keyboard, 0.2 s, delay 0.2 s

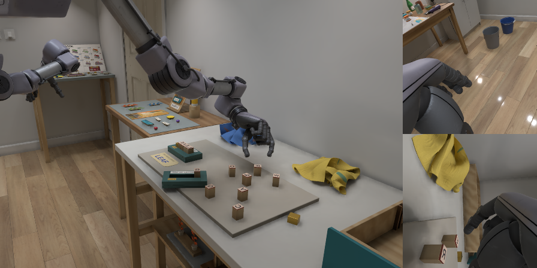R 178 375 924, -8 66 -75, 94 -21 -28, 34, tips 15 13 124, 23 79 126, 5 44 74, -11 40 66, -27 38 59. L -642 283 1319, 5 95 30, 100 -5 -2, 96, tips 15 12 123, 26 -105 124, 5 -106 125, -16 -106 122, -40 -102 103. Base. Camera 458, 0 32 95, 100 0 0

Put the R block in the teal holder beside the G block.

R> a1 f14 s5 x8 thumb 0 2 0 index 0 -3 0
